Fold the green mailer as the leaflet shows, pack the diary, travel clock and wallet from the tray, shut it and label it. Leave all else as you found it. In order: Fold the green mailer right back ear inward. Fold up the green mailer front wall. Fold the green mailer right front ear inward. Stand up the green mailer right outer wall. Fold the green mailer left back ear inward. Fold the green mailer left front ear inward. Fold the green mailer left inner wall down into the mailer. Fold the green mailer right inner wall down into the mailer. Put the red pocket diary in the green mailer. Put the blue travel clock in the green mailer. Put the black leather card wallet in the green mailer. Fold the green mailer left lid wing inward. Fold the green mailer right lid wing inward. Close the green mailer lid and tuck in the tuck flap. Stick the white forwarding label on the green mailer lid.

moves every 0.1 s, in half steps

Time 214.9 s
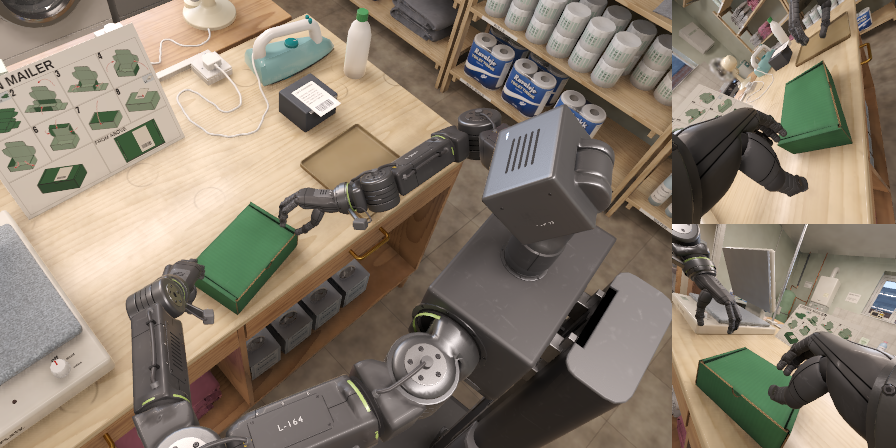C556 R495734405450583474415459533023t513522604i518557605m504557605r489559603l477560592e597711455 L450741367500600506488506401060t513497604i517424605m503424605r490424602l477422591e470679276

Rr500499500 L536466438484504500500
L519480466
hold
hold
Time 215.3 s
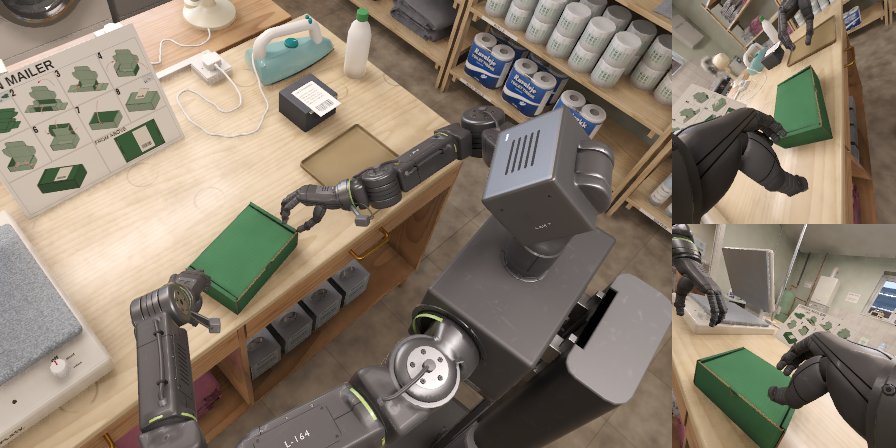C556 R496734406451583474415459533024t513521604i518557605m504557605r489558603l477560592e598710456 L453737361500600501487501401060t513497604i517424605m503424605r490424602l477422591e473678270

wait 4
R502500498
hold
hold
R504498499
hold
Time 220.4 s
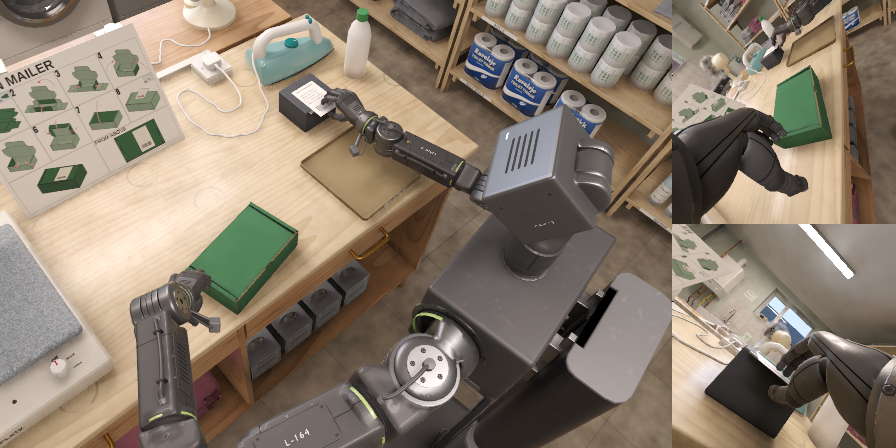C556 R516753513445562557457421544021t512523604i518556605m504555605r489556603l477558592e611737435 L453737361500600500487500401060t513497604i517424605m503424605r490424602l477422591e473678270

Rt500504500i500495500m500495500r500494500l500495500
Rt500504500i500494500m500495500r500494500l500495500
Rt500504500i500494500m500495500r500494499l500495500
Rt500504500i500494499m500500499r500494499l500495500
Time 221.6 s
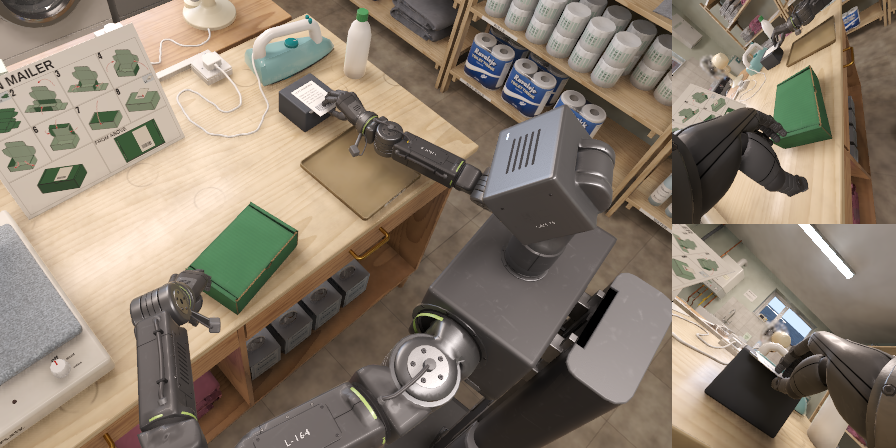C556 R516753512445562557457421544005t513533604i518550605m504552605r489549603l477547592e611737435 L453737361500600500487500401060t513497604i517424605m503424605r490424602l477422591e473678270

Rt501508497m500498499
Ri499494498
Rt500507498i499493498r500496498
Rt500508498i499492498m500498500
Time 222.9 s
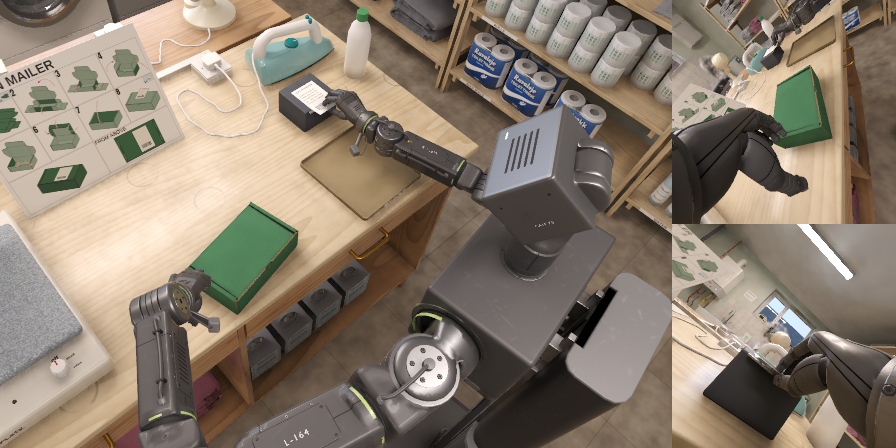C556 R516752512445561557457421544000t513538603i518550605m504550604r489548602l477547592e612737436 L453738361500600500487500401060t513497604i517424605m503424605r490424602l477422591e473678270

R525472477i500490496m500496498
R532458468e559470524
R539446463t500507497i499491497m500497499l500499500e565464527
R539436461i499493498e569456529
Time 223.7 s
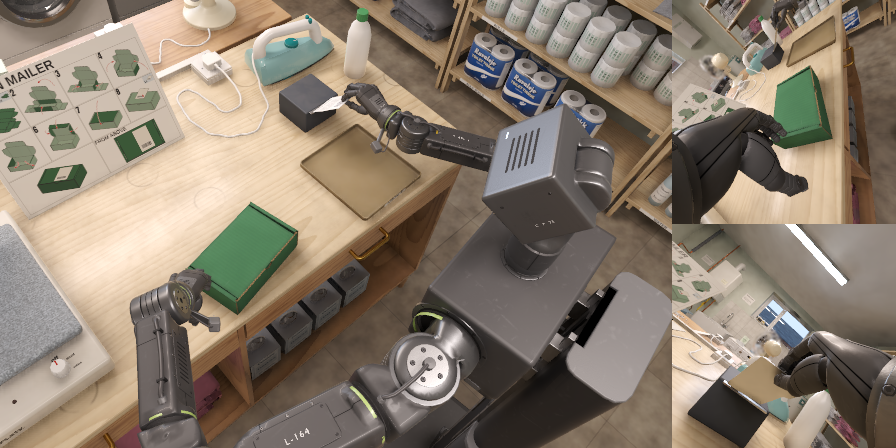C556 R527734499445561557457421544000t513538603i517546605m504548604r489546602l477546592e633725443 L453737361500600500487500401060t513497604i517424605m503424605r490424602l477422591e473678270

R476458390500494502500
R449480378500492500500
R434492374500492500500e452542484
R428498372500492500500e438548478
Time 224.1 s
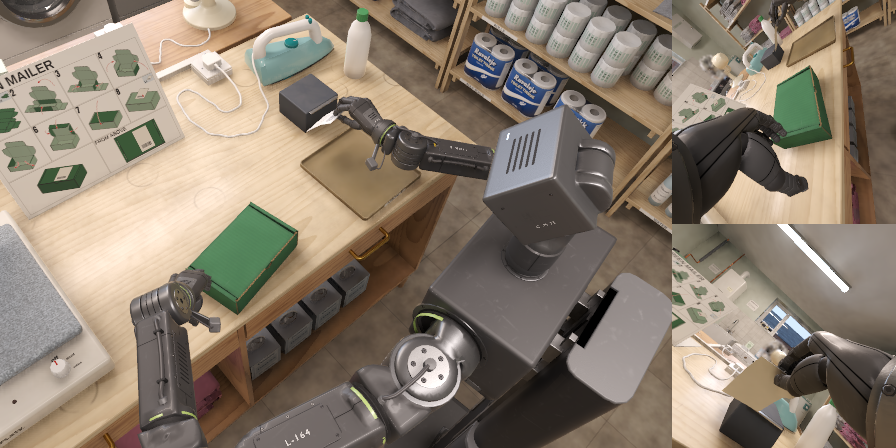C556 R519730480443562555455421542000t513538603i517546605m504548604r489546602l477546592e631727442 L453737361500600500487500401060t513497604i517424605m503424605r490424602l477422591e473678270

R426498369500492500500e431550473
R428498370500490500500e426552466
R428498370500490500500e420552461
R428498370500490502500e417550457
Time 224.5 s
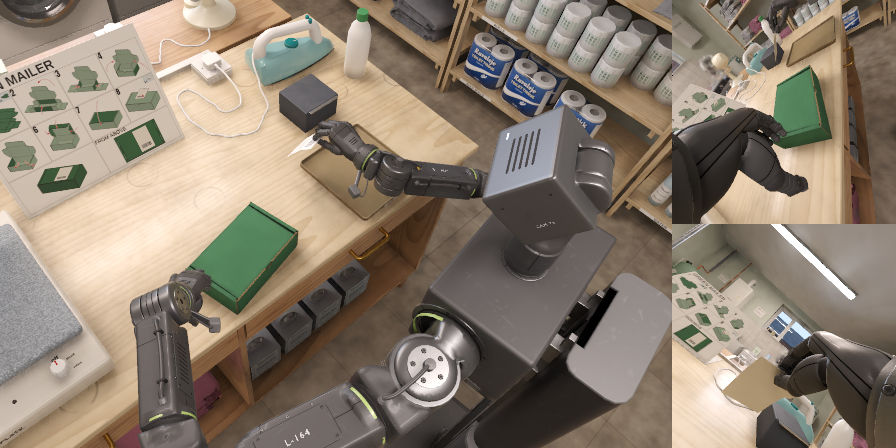C556 R507730459441562552453421540000t513538603i517546605m504548604r489546602l477546592e620735437 L453737361500600500487500401060t513497604i517424605m503424605r490424602l477422591e473678270

R428498370500492502500e414546451
R428498372500492500500e410540446
R428498372500492500500e409536442
R428498370500490500500e409532438
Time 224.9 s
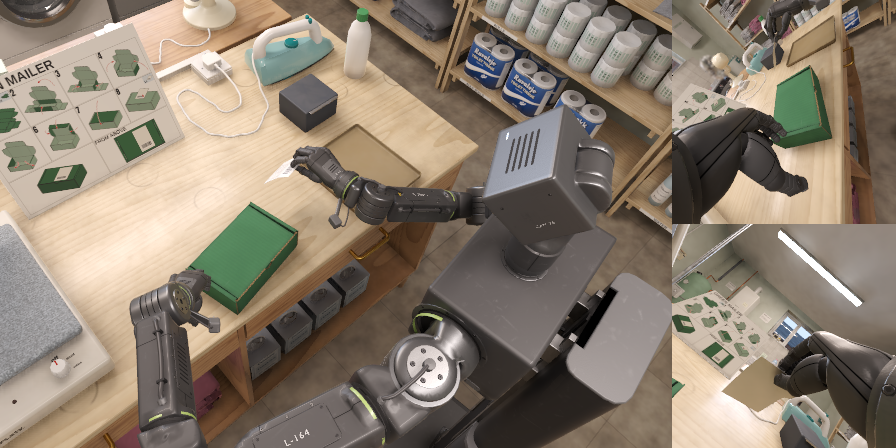C556 R495730439439561550452421538000t513538603i517546605m504548604r489546602l477546592e606742428 L453737361500600500487500401060t513497604i517424605m503424605r490424602l477422591e473678270

R428498370500490500500e410526434
R428498370500490500500e410520430
R428498372500490500500e412514428
R428498370500490502500e413508426
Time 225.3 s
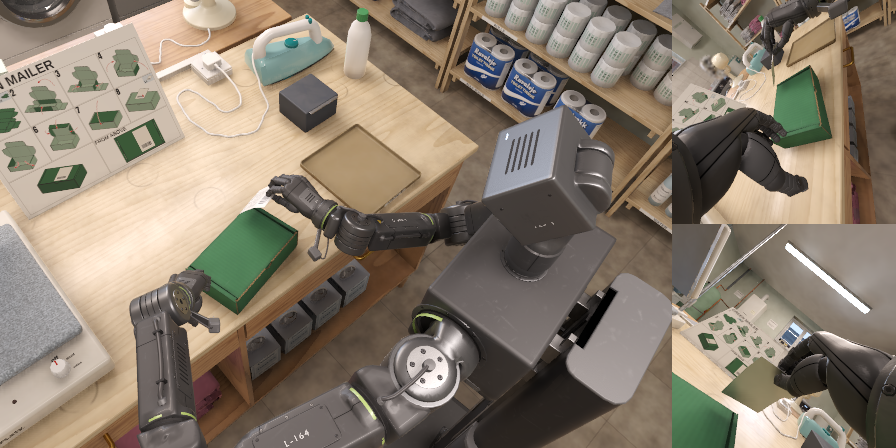C556 R483730418436561547450421536000t513538603i517546605m504548604r489546602l477546592e592746417 L453737360500600500487500401060t513497604i517424605m503424605r490424602l477422591e473678270

R433498376e421502427
R453498409500494502500
R474498448
hold
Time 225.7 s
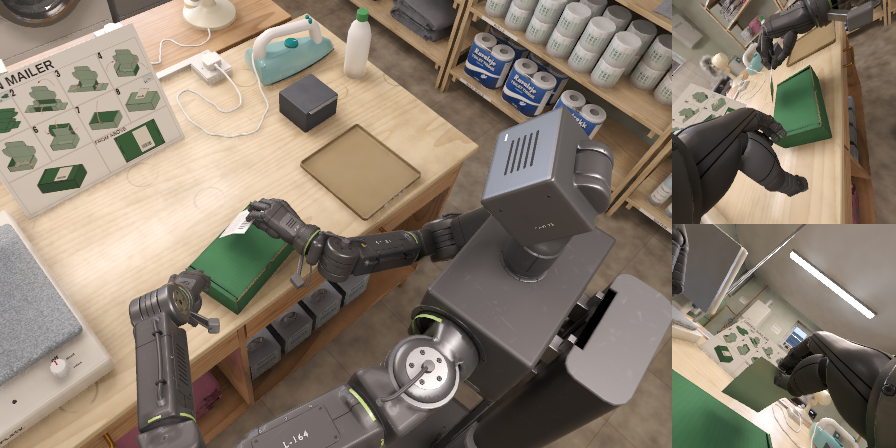C556 R475730404435561545450421534000t513538603i517546605m504548604r489546602l477546592e582746408 L453738360500600500487501401060t513497604i517424605m503424605r490424602l477422591e473678270

R501498496498498500500
hold
Rm500496498r500499500
hold
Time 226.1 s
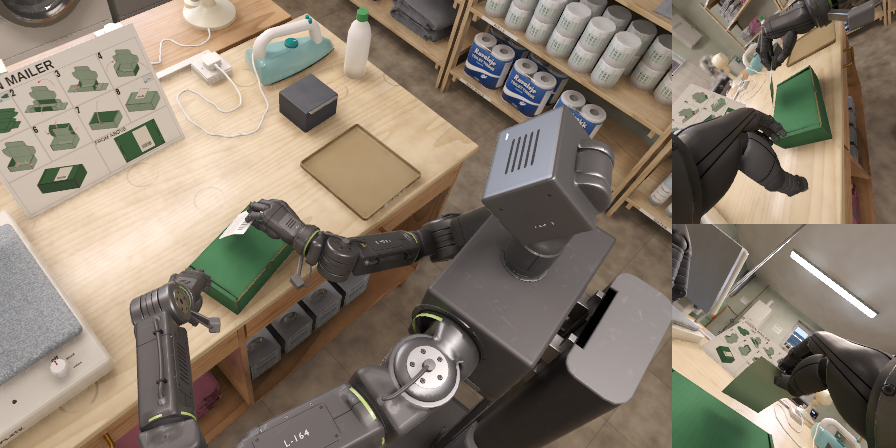C556 R475730404435561544449421535000t513538603i517546605m503548603r489546602l477546592e581746408 L453737361500600500487500401060t513497604i517424605m503424605r490424602l477422591e473678270

R504508502498504502500 L506498517498500502500
R503522506493512505500 L514496548496500503500
R505534507491514507500 L520496577493500505500
R510540501491510507500 L524496596491500505500
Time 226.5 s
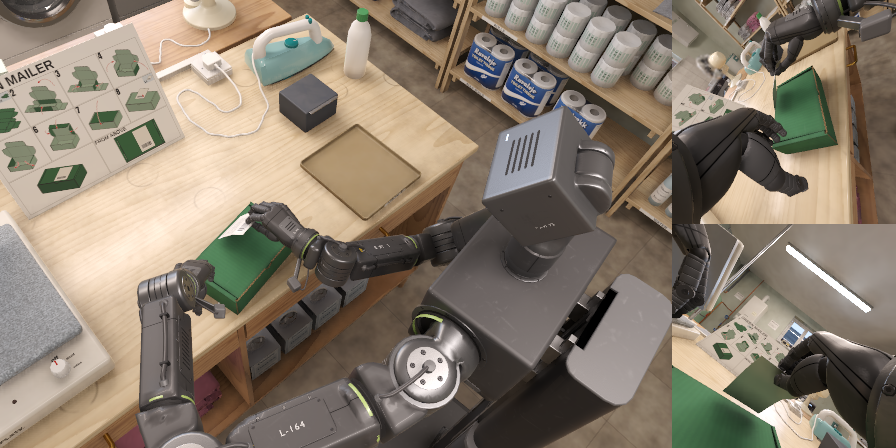C556 R475734405436561546453421540000t513538603i517546605m503547603r489545602l477546592e581747406 L455737368499600498487498401060t513497604i517424605m503424605r490424602l477422591e470677275

R515540494495504505500 L525496602491500505500
R522540489497500506500 L527494602491500505500
R526544485499498506500 L527494602491500505500e474484606
R526546485499496506500 L527494602491500505500e480484608
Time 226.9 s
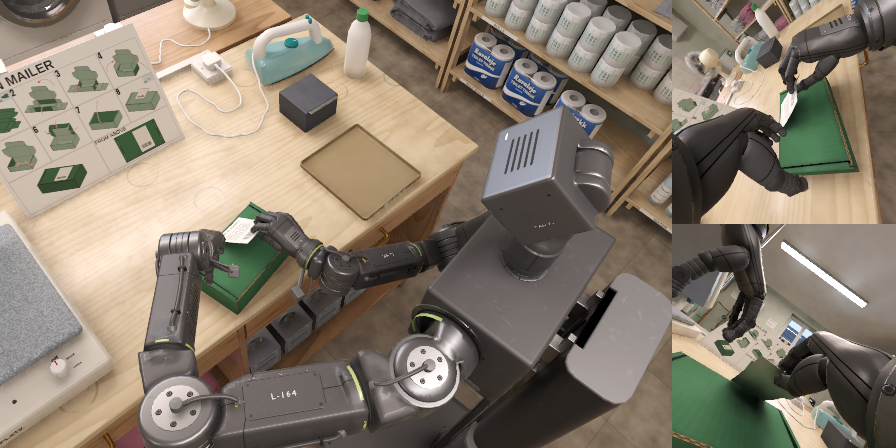C556 R478740403434560545456420541000t513538603i517546605m503547603r489545602l477546592e585749404 L458737384497600492487492401060t513497604i517424605m503424605r490424602l477422591e465675291

R524548487 L527496602493500505500e486484609
R519546490501494504500 L525496600493500505500e492488608
R517544492e519506507 L523502588493500505500e497492598
R513540494500496502500 L519512569
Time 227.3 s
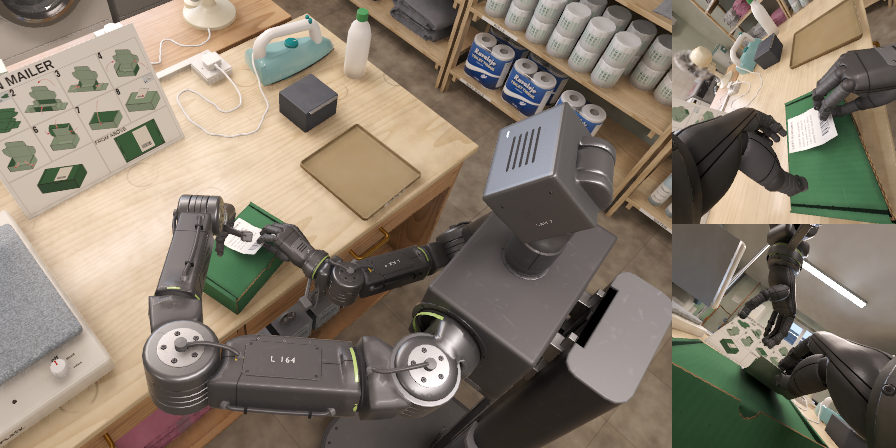C556 R481748401432559544456419540000t513538603i517546605m503547603r489545602l477546592e590749404 L461737399494599488487487402060t513497604i517424605m503424605r490424602l477422591e463673308

R511530495500496502500 L514524546498498504500
R506516497 L509536523
L507544509500500502500
Rt500508497i500493497r500498499 L506548501
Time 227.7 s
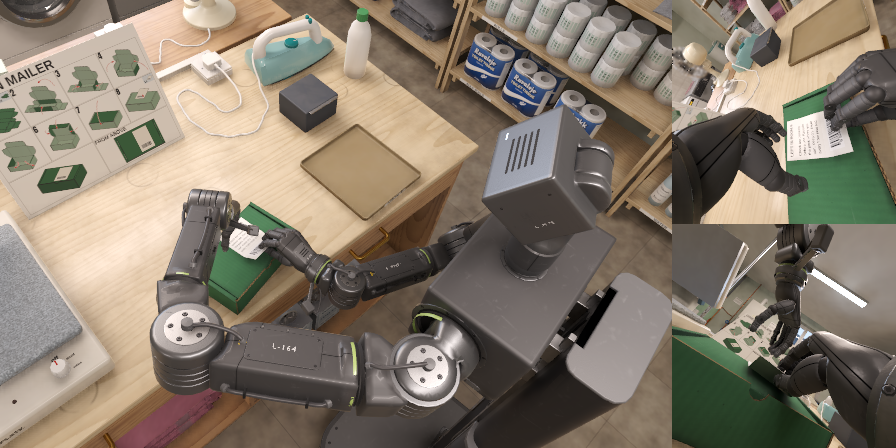C556 R481751401431558543456419539000t513537603i518546605m503547603r489546602l477546592e591751404 L463743403493599487488486402060t513497604i517424605m503424605r490424602l477422591e464675315

L504548499
L504546499
R502500500 L504540499
L504534499
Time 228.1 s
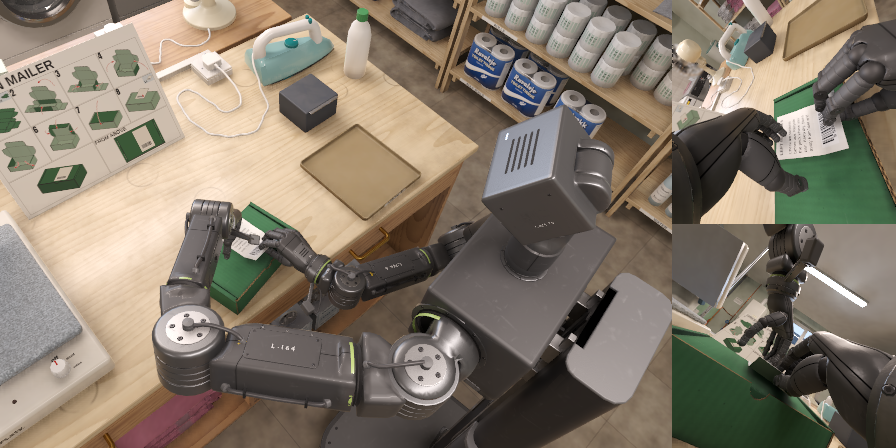C556 R481751401431558543456419539000t513537604i518546604m503547603r489545601l477546592e592751404 L463750403493599487488486402060t513497604i517424605m503424605r490424602l477422591e464679316

L502526500
L502516500
L506506497e500494502
L513496490e500488498
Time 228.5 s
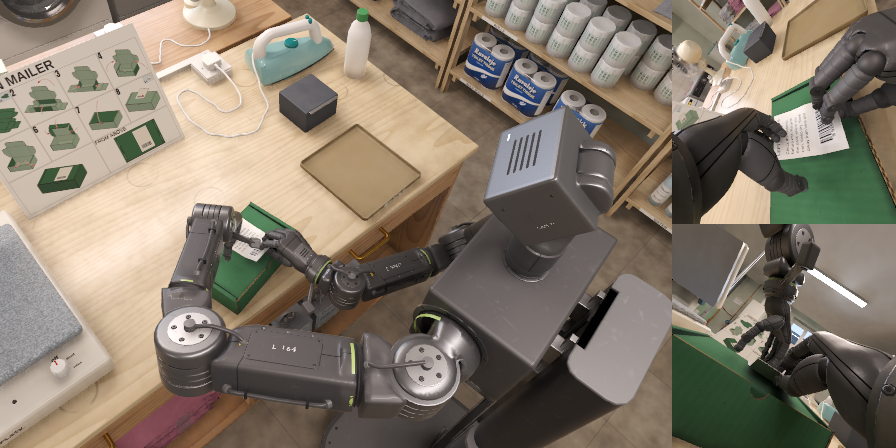C556 R481751401431558543456419539000t512537604i518545604m503547603r489545601l477546592e591751404 L463751403493599488488488402059t513497604i517425605m503425605r490424602l477422591e464680316

L522490485i501499500
L531488480
L533490480
L529498482
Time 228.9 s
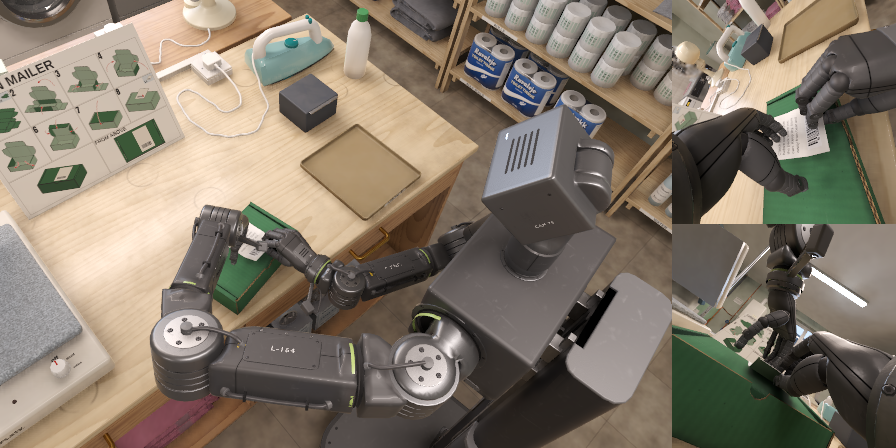C556 R481751401431558543456419539000t512537604i518545604m503546603r489545601l477546592e591751404 L467750400493599487488487402060t513497604i518424605m503425605r490424602l477422591e463678314

L522508487
L513516492
L508518497
Ri499495498m500499500
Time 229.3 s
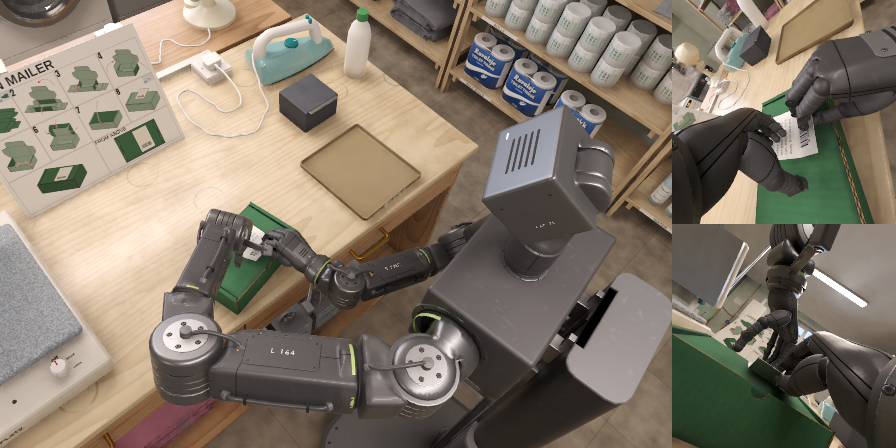C556 R481751401431558543456419539000t512537604i518545604m503546603r489545601l477546592e591750404 L469751399493599488488487402059t513497604i517424605m503425605r490424602l477422591e463678313

hold
hold
Rt500507497i500496498
R502496502t500502499i500499499m500499499r500499500 Li502499501
R502494502t500499500i500501500m500501500r500501500l500501500
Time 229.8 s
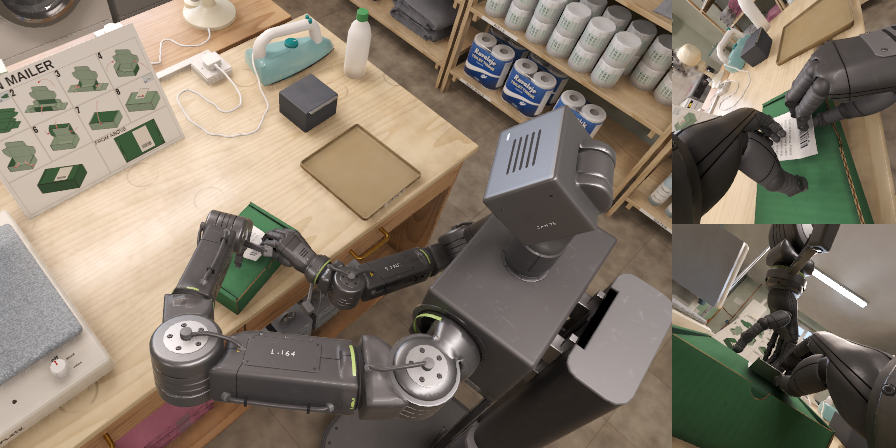C556 R481751401431558543456419539000t512536604i518546604m503547603r489545602l477546592e591750404 L469751399493599489488488401059t513497604i516425605m503425605r490424602l477422591e463678312

Rt500499500m500502500r500502500l500502500
R502494500t500498500i500502500m500503500r500503500l500503500 Li503499501
R502494500t500498500i500503500m500503500r500503500l500503500
R502494500t500492500i500507501m500506501r500507500l500506500
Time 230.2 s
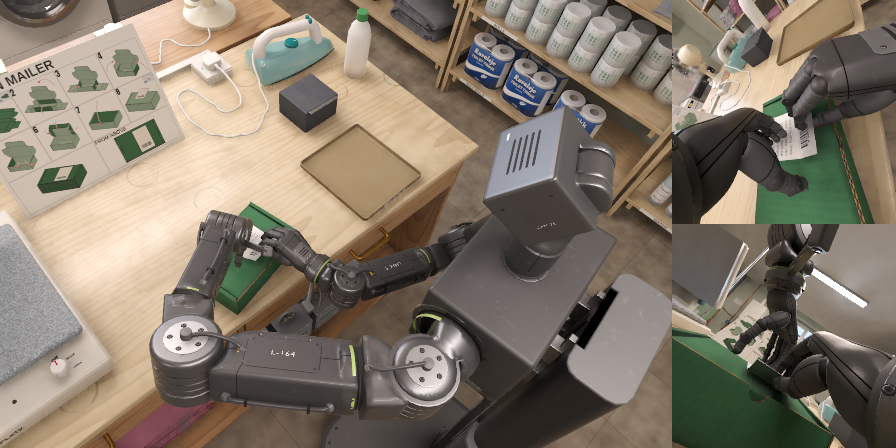C556 R481751401431558543456419539003t512533604i518547604m503549603r489548602l477549592e591750404 L469751399493599489488489401059t513497604i517426606m503425605r490424602l477422591e463678312

R502492502t500490500r500507500l500506500 Li503498500
Rt501490500m500503502l500506500 L504514497
R502492500t501492499i500502500 Li503497500
R502492500l499502500
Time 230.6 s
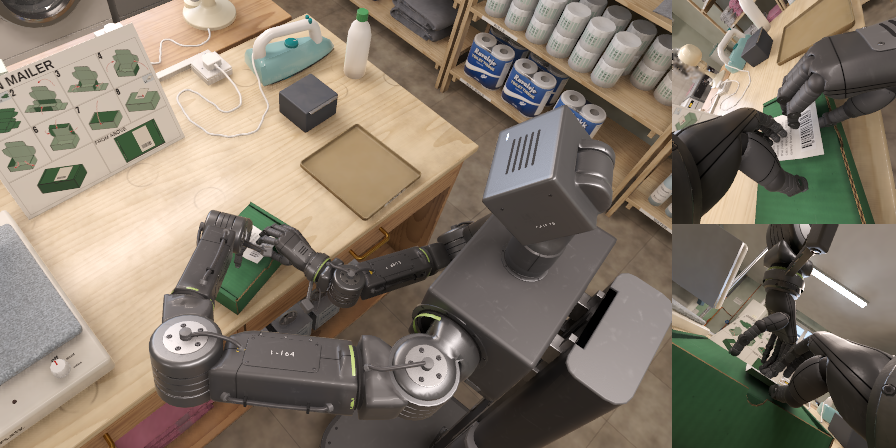C556 R481750401431558543456419539019t512522604i518553605m503554605r489555602l478556592e591750405 L469751399493599489488489401059t513497604i517426605m503425605r490424602l477422591e463678312

R504492499t501496499i500502500m500501500r500501501l499502500
R513492494t501498500 Li503497500
R522492487t501497500i500503500m500503500r500503500l500503500
R531492480m500503500 Li502496500
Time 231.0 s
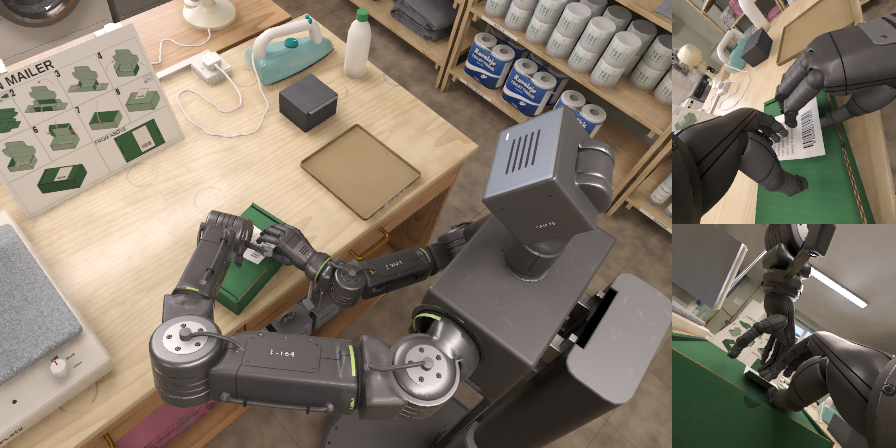C556 R482749401431558543456419539024t513519604i518556605m503555605r489556602l477558592e592751404 L469751399493599489488489401059t513497604i520426605m503425605r490424602l477422591e463678312

R535492476t500499500
R544492471t500501500 Li500495500
R546494472t500503500 Li499494500
R533498480 Li499495500
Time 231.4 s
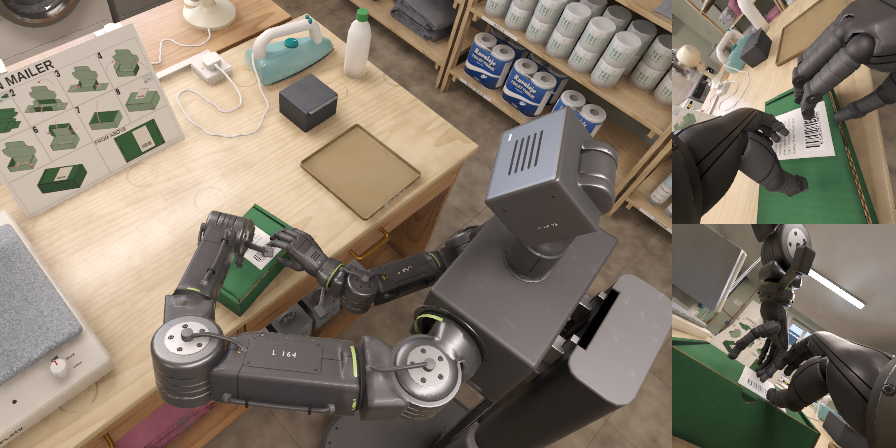C556 R488748396431558542456419539026t513519604i518557605m503558605r489558602l477560592e596752403 L469751399493599489487489401059t513497604i521426606m503425605r490424602l477422591e463678312

Li498495500
R506500497
Li497494499
hold
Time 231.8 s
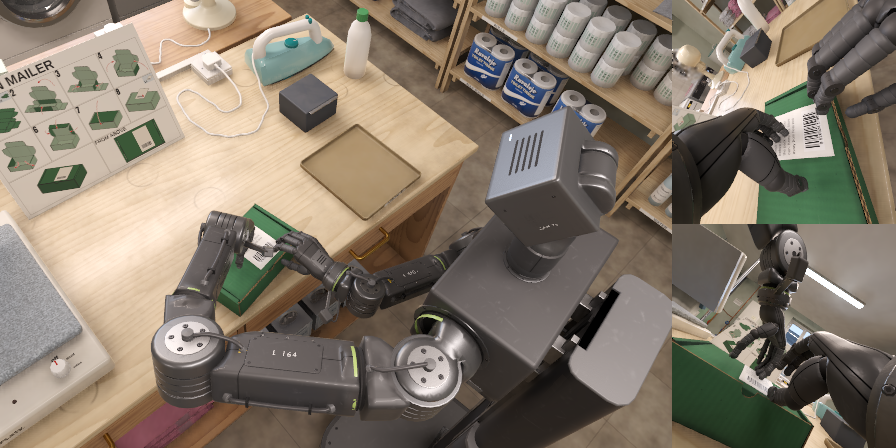C556 R490748395431558543456419539024t513520604i518557605m503558605r489558602l477560592e598752402 L470751399494599489487488402059t513497604i520426606m503425605r490424602l477422591e463679312

Li497494499
Li496494499
Li496495500
R499502504
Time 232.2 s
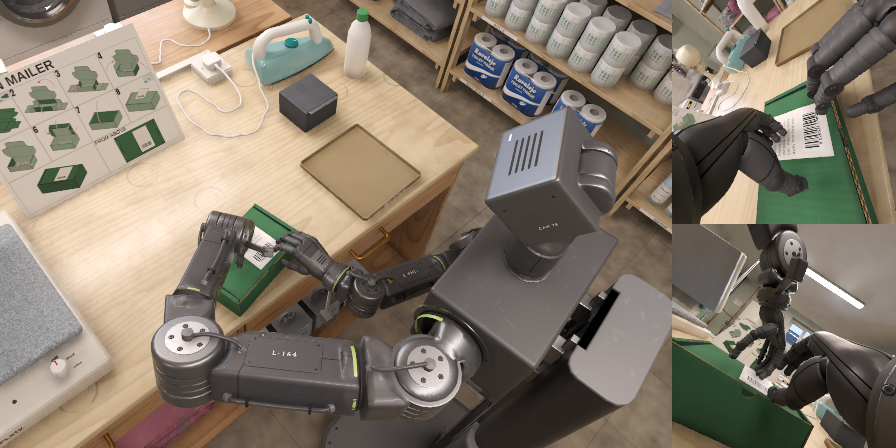C556 R490748395431558543456419539024t513520604i518557605m503558605r489558602l477560592e598752402 L470751399494599489487488402060t513497604i517423605m503425605r490424602l477422591e463679312

hold
Li499498500
R500500502 Li499500500
hold
Li500501500
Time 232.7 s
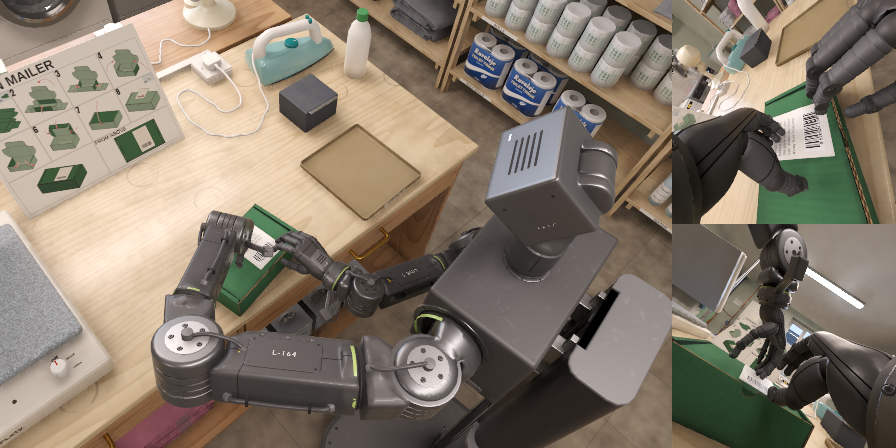C556 R490748395431558543456419539024t513520604i518557605m503558605r489558602l477560592e598752402 L469751399493599489487489402061t513497604i516421605m503425605r490424602l477422591e463679312

Li500502500
R515490510501500496500t499494500i500508500m500507500r500507500l500507500 L500504498i501502501
R539474527505500491500t499488500i500513500m500513500r500512500l500513500e526496530 L501488496i501503501
R558460550508502487500t500494500i500506500m500506500r500506500l500506500e542494548 L509478491
R564454569508502487500t500493500i500506500m500507500r500507500l500506499e549488561 L522472483i500505501
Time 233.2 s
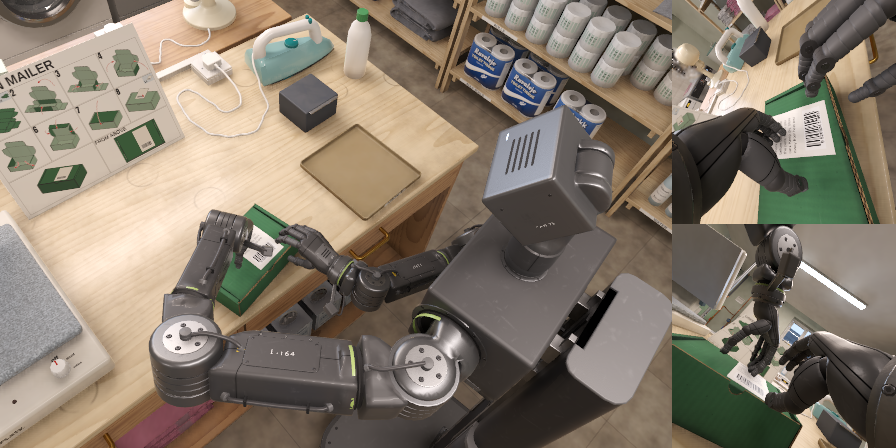C556 R494745399433560544453420538042t512512604i518567605m503567605r489567602l477570592e601752406 L469751399493599488487487402060t513497604i517423606m503425605r490424602l477422591e463678312

R558456584506502489500t500491500i500509500m500509500r500509500l500508499e548482567 L538470475498502502500i500502500
R546462597501500490500t500486500i500514500m500514500r500514500l500512497e543476572 L549476468
R535468605499500492500m500510500e539470576 L546486470
R528472612497500494500l500505498e536464577 L540496475500502500500i501499500
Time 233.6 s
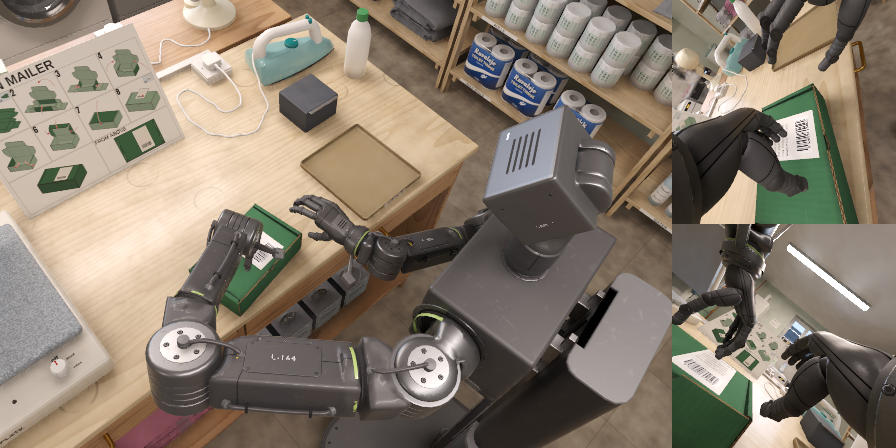C556 R502739413437563545448423537066t512500604i518579605m503579605r489579602l477580590e608749417 L475747394492599487487486402059t513497604i517425606m503425605r490424602l477422591e463675308

R526472614497500496500t500498500e536458577 L529508482
R526472614497502496500e538454578 L520520486
R522476594497502496500 L513528492
R516484561 L511532493
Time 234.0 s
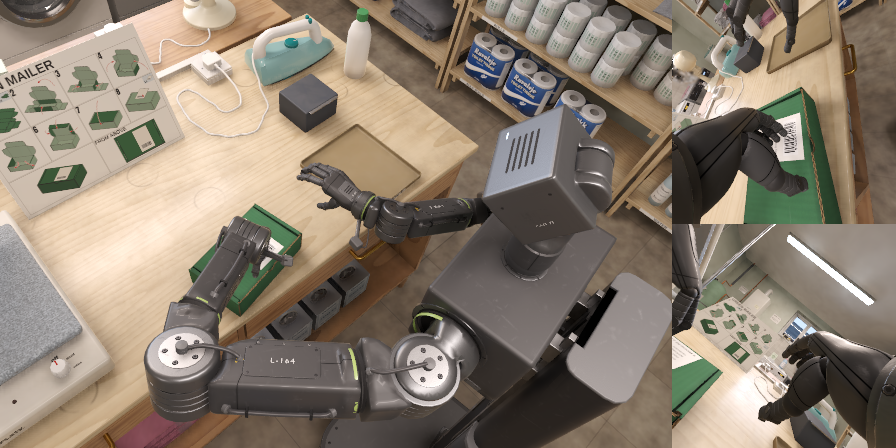C556 R505735431439566543446425538069t512498604i518580605m503580605r489581602l477582589e614742429 L479749392492599487486486402059t513497604i518424606m503425605r490424602l477422591e463676307

R509492527 L509528495
R503496506500500500500
L502496496
L501472496
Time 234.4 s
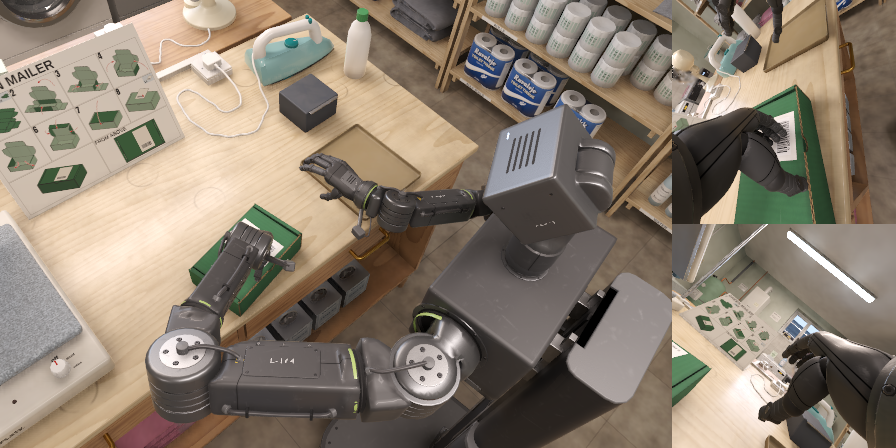C556 R506734434439567543446426539069t512498604i518580605m503580605r489581602l477582589e616740431 L480752392493599488486487402060t513497604i518424606m503425605r490424602l477422591e463678307

L492452487
L478440471502500498500
L457444444504500497500e508476424
L438450417509500493500e516486395
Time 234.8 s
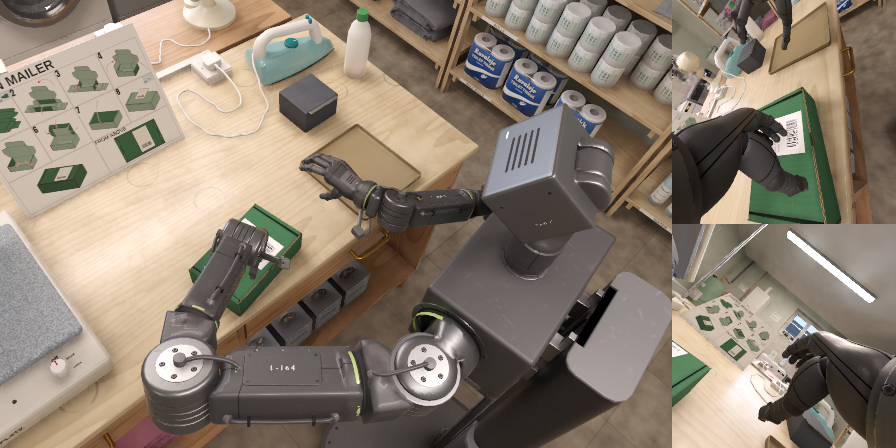C556 R506734434439567543446426539069t512498604i518580605m503580605r489581602l477582589e616740431 L477744388493599488486488402060t513497604i518424606m503425605r490424602l477422591e463674300

L422456399511500493500e525498372
L413460390513500492500e535504367
L410462387513500494500
L410464387513500494500
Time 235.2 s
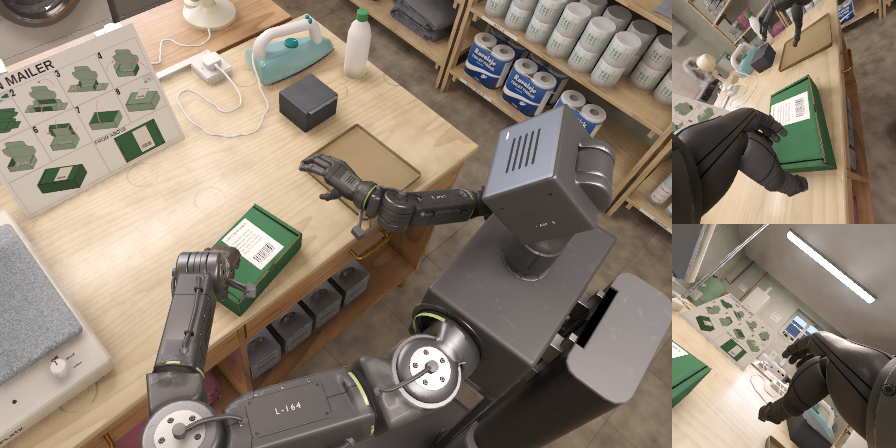C556 R506734434439567543446426539069t512498604i518580605m503580605r489581602l477582589e616740431 L464738372497600495486495401060t513497604i518424606m503425605r490424602l477422591e468674280

L425468406511500493500
L454478438
hold
hold
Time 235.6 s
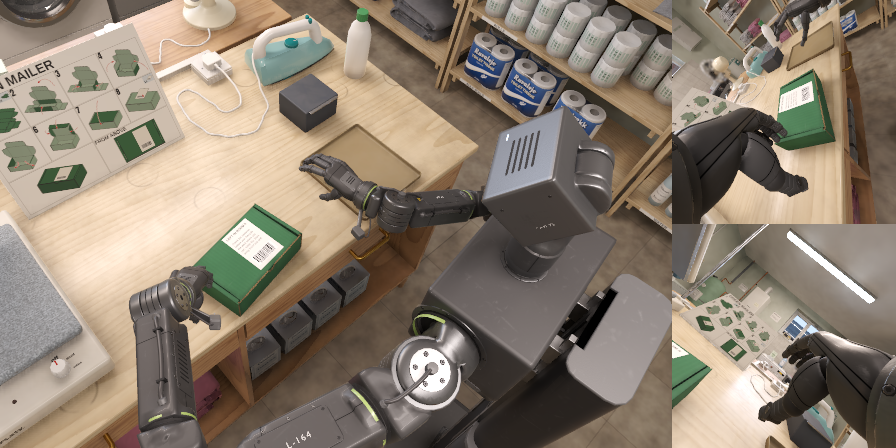C556 R506734434439567543446426539069t512498604i518580605m503580605r489581602l477582589e615741431 L454734360500600501485501401060t513497604i518424606m503425605r490424602l477422591e473676269

hold
hold
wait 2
R504498499
R506498499
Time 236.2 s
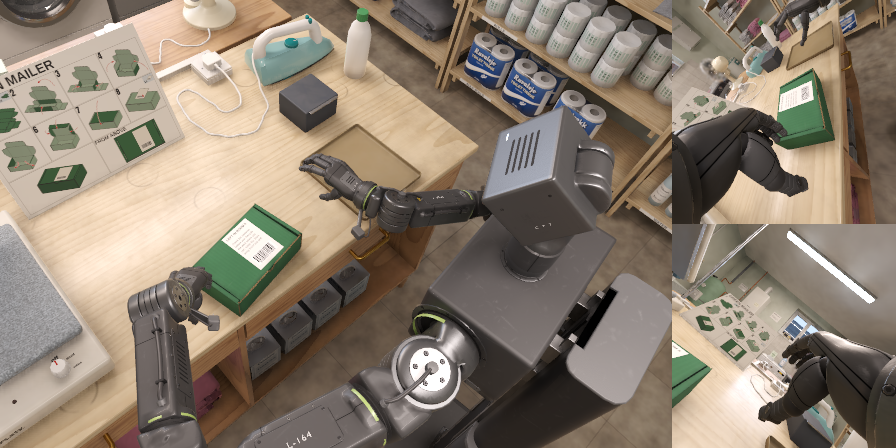C556 R506734434439567543446426539069t512498604i518580605m503580605r489581602l477582589e615741431 L454734360500600500485500401060t513497604i518424606m503425605r490424602l477422591e473676269

hold
hold
hold
hold
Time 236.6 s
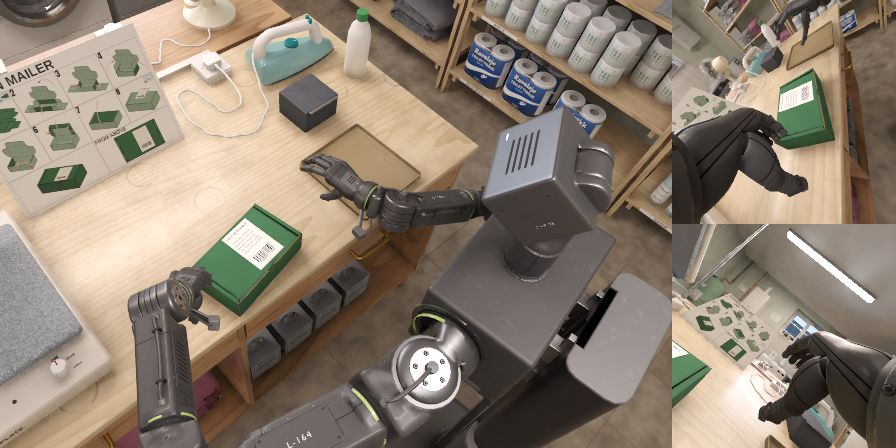C556 R507734434439567543446426539069t512498604i518580605m503580605r489581602l477582589e616741431 L454734360500600500485500401060t513497604i518424606m503425605r490424602l477422591e473676269

hold
hold
hold
hold
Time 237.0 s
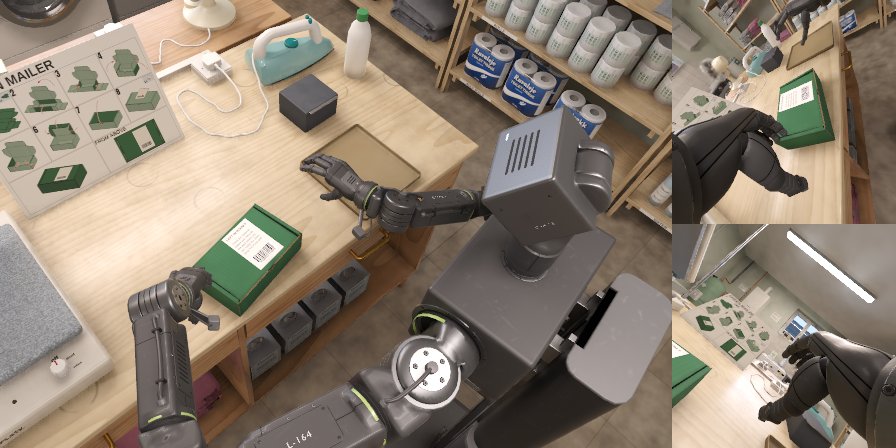C556 R507734434439567543446426539069t512498604i518580605m503580605r489581602l477582589e616741431 L454734360500600500485500401060t513497604i518424606m503425605r490424602l477422591e473676269

hold
hold
hold
hold
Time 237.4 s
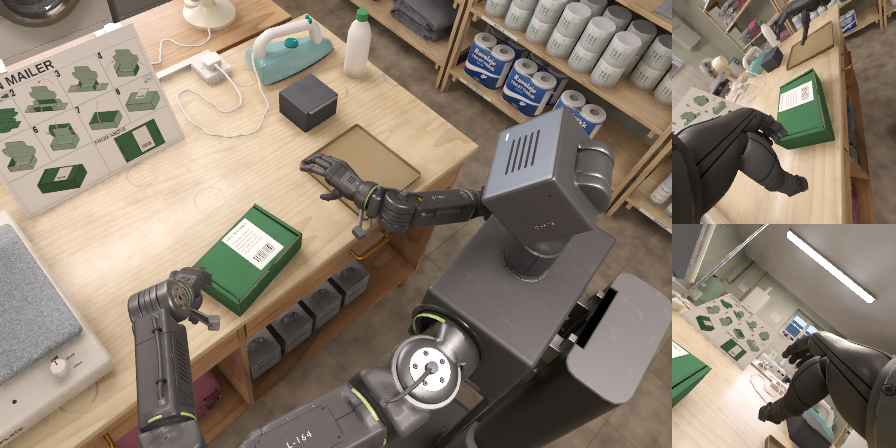C556 R507734434439567543446426539069t512498604i518580605m503580605r489581602l477582589e616741431 L454734360500600500485500401060t513497604i518424606m503425605r490424602l477422591e473676269

done
